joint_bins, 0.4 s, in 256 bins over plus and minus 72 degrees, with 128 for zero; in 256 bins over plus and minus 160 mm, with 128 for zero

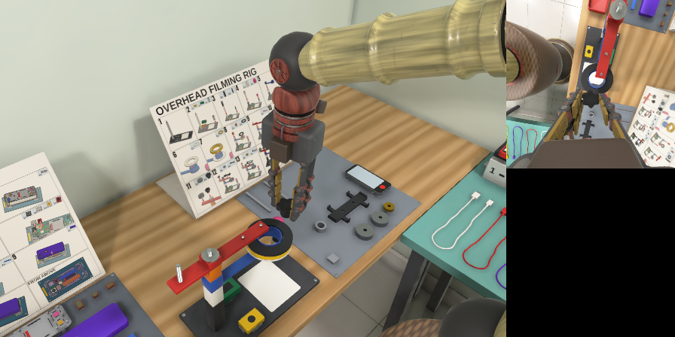R joints -3 -20 23 111 0 65 -102, 406 16 250, 1 -1 -100, 97 26 1, 33. Torso joints 63. Base. Camera 32 440 795, 57 -52 -64, -67 -74 0

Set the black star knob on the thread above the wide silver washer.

108 132 123 119 128 138 99 48 128 128 128 128
